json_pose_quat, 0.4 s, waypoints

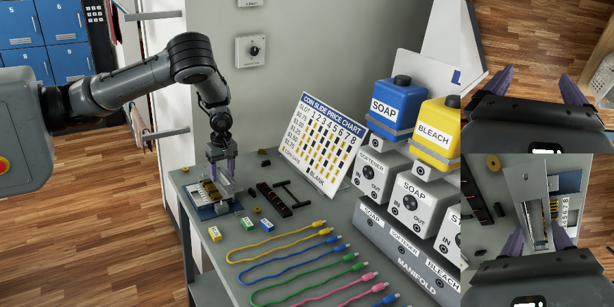R 49 -633 97, 0 0 -100, -9 100 0, 56. L 579 58 34, 0 0 -100, 0 100 0, 94. Base. Camera -916 -289 786, 80 -31 -51, -37 -93 -1
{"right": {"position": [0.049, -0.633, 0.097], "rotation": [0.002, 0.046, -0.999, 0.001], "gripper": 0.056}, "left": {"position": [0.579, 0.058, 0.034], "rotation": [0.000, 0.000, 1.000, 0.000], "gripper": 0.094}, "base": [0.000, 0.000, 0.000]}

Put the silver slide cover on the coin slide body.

{"right": {"position": [0.062, -0.599, 0.070], "rotation": [0.001, 0.021, -1.000, -0.001], "gripper": 0.046}}
